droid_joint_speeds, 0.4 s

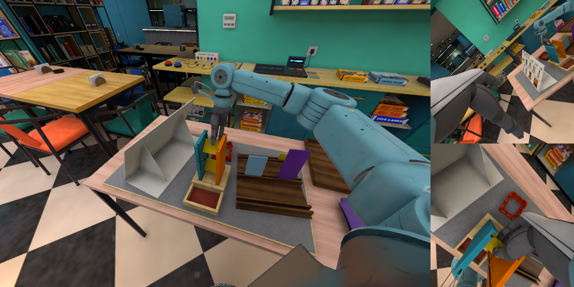R joints 94 43 -76 82 94 -101 86, 514 -221 965, -52 51 -69, 47 -50 -72, 15, tips 15 32 125, 21 62 126, 4 61 126. L joints 136 36 -58 18 88 -112 -47, 540 412 1304, 4 -10 -99, -70 71 -10, 96, tips 15 12 123, 21 -106 124, 4 -106 125. Torso joints 253. Base. Head -28 42. Camera 164 -39 1314, 66 -35 -67, -47 -88 0

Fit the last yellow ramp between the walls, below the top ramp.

[0.18, -0.05, 0.03, -0.46, -0.08, -0.18, -0.43, 0.80, 0.000, -0.004, 0.000, 0.000, 0.004, 0.000, 0.000, 0.003, 0.000, 0.00, 0.01, 0.00, 0.02, 0.00, 0.00, 0.01, 0.00, 0.000, 0.000, 0.000, 0.000, 0.000, 0.000, 0.000, 0.000, 0.000, 0.000, 0.000, 0.000, 0.000, 0.00, 0.00]
